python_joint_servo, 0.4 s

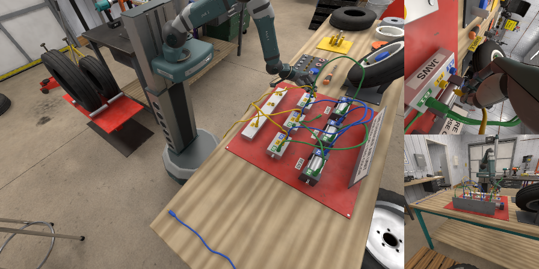R joints -30 55 103 -46 -73, 655 315 954, 87 -16 -47, 17 99 -2, 1, tips 16 35 126, 24 51 126, 7 50 127. Torso joints 738. Base. Camera 737 -576 1570, -45 44 -78, 77 63 -8
arm.servo_j([-0.528, 0.968, 1.797, -0.801, -1.279])
arm.gripper.move(0.001)
arm.move_thumb(0.016, 0.035, 0.126)
arm.move_index(0.024, 0.051, 0.126)
arm.move_middle(0.007, 0.050, 0.127)
torso.move(0.738)
base.move(0.000, 0.000, 0.000)

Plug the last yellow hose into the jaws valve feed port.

arm.servo_j([-0.526, 0.890, 1.729, -0.444, -1.217])
arm.gripper.move(0.000)
arm.move_thumb(0.016, 0.046, 0.122)
arm.move_index(0.023, 0.049, 0.125)
arm.move_middle(0.006, 0.044, 0.123)
